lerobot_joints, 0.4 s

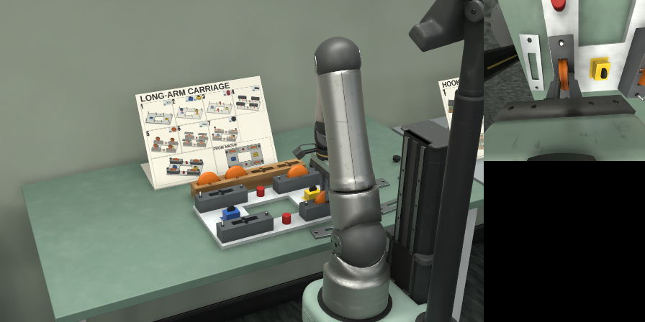R joints 94 19 -20 122 10 41 59, -110 -384 73, 0 0 -100, 1 -100 0, 15. Torso joints 466. Base. Camera 704 950 959, -35 -82 -45, -92 40 -3
{"j1.pos": 93.9, "j2.pos": 18.6, "j3.pos": -19.9, "j4.pos": 122.2, "j5.pos": 9.6, "j6.pos": 40.6, "j7.pos": 59.5, "grip.pos": 14, "t1.pos": 466.2, "forward.pos": 0.0, "left.pos": 0.0, "turn_left.pos": 0.0}

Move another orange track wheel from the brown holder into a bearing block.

{"j1.pos": 94.0, "j2.pos": 18.7, "j3.pos": -19.9, "j4.pos": 122.3, "j5.pos": 9.7, "j6.pos": 40.3, "j7.pos": 59.4, "grip.pos": 26, "t1.pos": 465.9, "forward.pos": 0.1, "left.pos": 0.0, "turn_left.pos": 0.0}
